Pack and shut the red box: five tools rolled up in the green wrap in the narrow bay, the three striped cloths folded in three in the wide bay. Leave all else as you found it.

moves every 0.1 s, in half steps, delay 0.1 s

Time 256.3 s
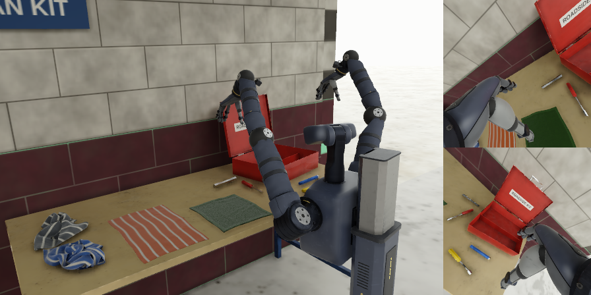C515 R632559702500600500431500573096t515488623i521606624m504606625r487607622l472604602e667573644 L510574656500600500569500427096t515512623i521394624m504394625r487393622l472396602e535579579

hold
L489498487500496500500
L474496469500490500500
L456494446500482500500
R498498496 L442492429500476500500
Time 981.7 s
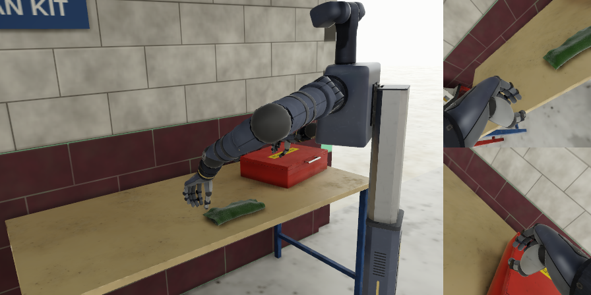C515 R568623686465590527429456554025t515527624i521567625m504567625r487568621l472570610e682581668 L479624538501600499560499420024t515473624i521434625m504434625r488433621l472431609e528540457

R585506529508506507500e573460436
R587508531507506509500
R587508531507506509500
R587506531508506507500
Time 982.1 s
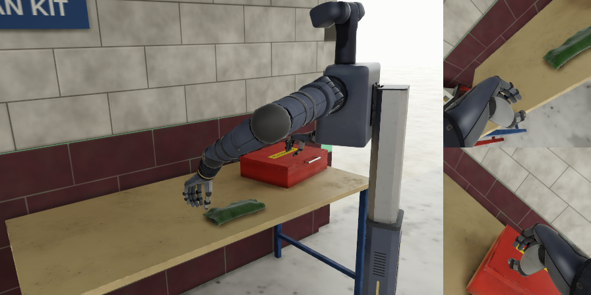C515 R586624693461586533434449555025t515527624i521567625m504567625r487568621l472570610e698573654 L479624538501600499560499420024t515473624i521434625m504434625r488433621l472431609e528540457

R586506532508506507500
R584508531507504509500
R582510530505504508500
R575520535505504508500
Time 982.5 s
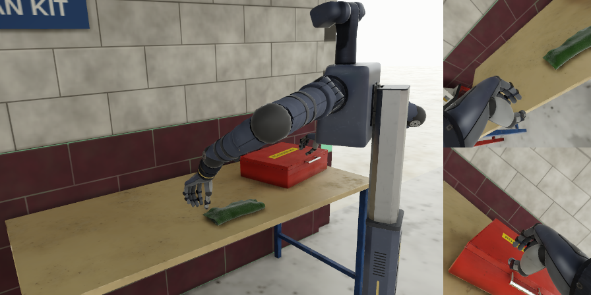C515 R605625700457582539439442554025t515527624i521567625m504567625r487568621l472570610e704574629 L479624538501600499560499420024t515473624i521434625m504434625r488433621l472431609e528540457

R565532539506502506500
R552542538506502506500
R537542536504502505500
R525534529502500504500e461542491
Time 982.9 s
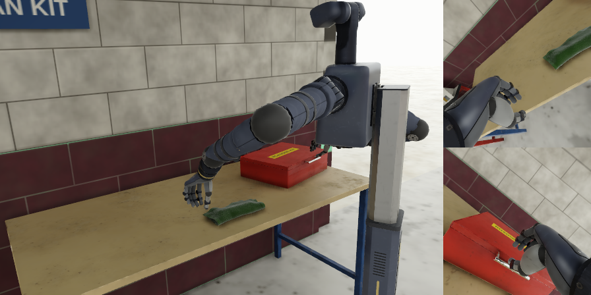C515 R620631708455578543443437553025t515527624i521567625m504567625r487568621l472570610e696586612 L479624538501600499560499420024t515473624i521434625m504434625r488433621l472431609e528540457

R518524520
R511512509502500501500
hold
hold
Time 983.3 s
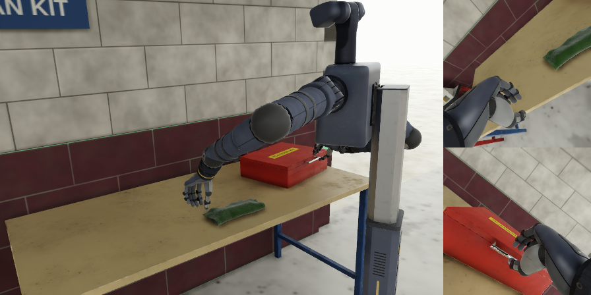C515 R624637712453576544444436552025t515527624i521567625m504567625r487568621l472570610e690592611 L479624538501600499560499420024t515473624i521434625m504434625r488433621l472431609e528539457

hold
R495506504
R493512508
R489516510
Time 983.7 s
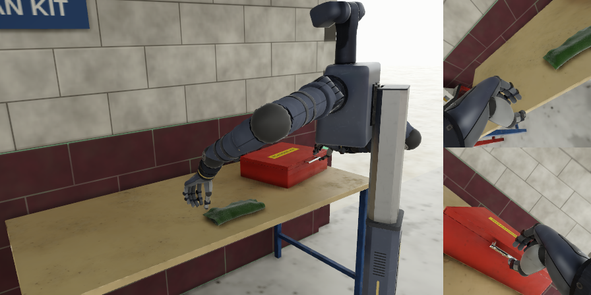C515 R624637712453576544444435552025t515527624i521567625m504567625r487568621l472570610e690593611 L479624538501600499560499420024t515473624i521434625m504434625r488433621l472431609e528539457

R487518511
R487520511
R489520510
R489518510
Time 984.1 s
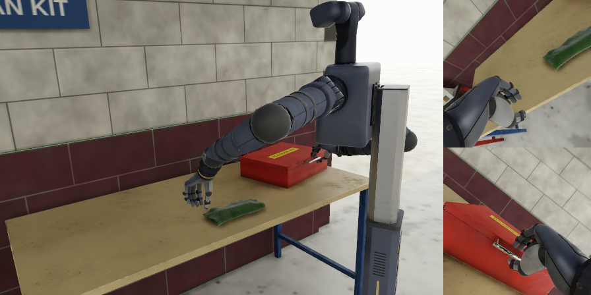C515 R621641715453576544444435552025t515527624i521567625m504567625r487568621l472570610e687596614 L479624538501600499560499420024t515473624i521434625m504434625r488433621l472431609e528539457

R492516509
R494512506
R495510504
hold
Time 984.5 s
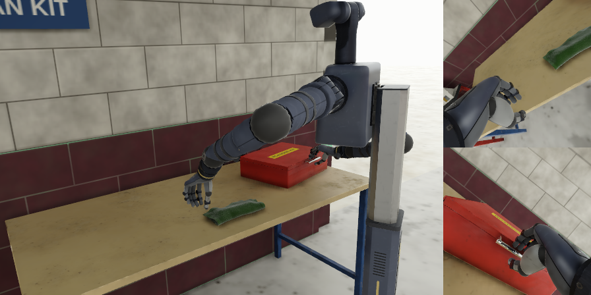C515 R619645717453576544444435552025t515527624i521567625m504567625r487568621l472570610e684598616 L479624538501600499560499420024t515473624i521434625m504434625r488433621l472431609e528539457

hold
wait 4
R503500499
hold
hold
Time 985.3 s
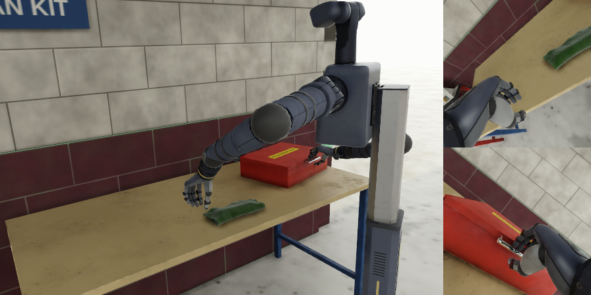C515 R619645717453576544444435552025t515527624i521567625m504567625r487568621l472570610e684598616 L479624538501600499560499420024t515473624i521434625m504434625r488433621l472431609e528539457

hold
Rt500504500i500495500m500495500r500496500l500495500
hold
Rt500504500i500495500m500495500r500496500l500494500
Rt500504500i500495500m500495500r500496500l500494500
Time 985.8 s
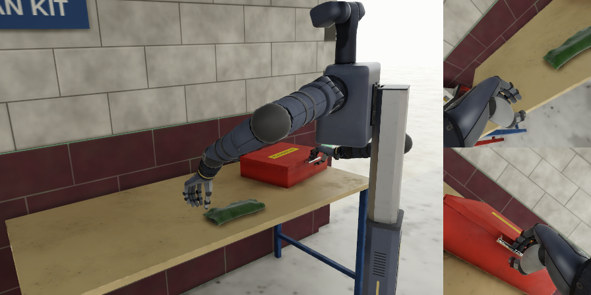C515 R619645717453576544444435552018t515530624i521563625m504563625r487564621l472565610e684598616 L479624538501600499560499420024t515473624i521434625m504434625r488433621l472431609e528539457

Ri500495500m500495500r500496500l500494500
Rt499504500i500494500m500495500r500496500l501494500
Rt499504500i500494500m500495500r500495500l501493500
Rt500504500i500494500m500495500r500495500
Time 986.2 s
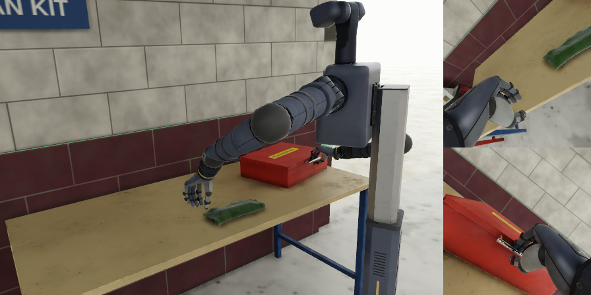C515 R619645717453576544444435552007t515534624i521557626m504557625r487559621l472558610e684598616 L479624538501600499560499420024t515473624i521434625m504434625r488433621l472431609e528539457

R500500500t500504500i500499499m500499499r500495500
Rt500504500i500500499m500501499r500501500
Rt500502499i500495498m500498499r501499500l500499499
Rt501509497i499491498m500495499r501497499l500498499
